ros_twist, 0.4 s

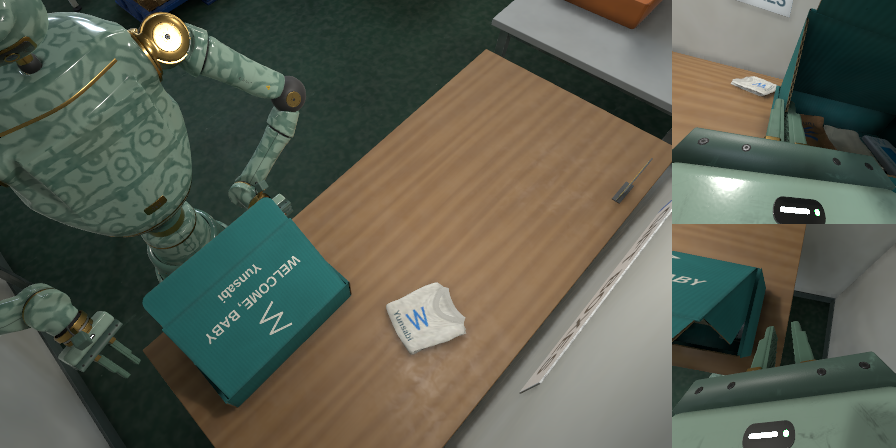R 416 -267 214, 63 8 -77, 34 -92 18, 22. L 414 202 129, 100 0 -1, 0 -100 2, 3. Base. Camera 914 -32 1128, -39 29 -87, 71 70 -9

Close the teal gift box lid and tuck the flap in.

right_twist: {linear: {x: 0.037, y: 0.000, z: 0.063}, angular: {x: -0.27, y: 0.32, z: 0.46}}
right_gripper: {position: 0.027}
left_twist: {linear: {x: 0.000, y: 0.000, z: 0.000}, angular: {x: 0.00, y: 0.00, z: 0.00}}
left_gripper: {position: 0.005}
cmd_vel: {linear: {x: 0.000, y: 0.000}, angular: {z: 0.000}}
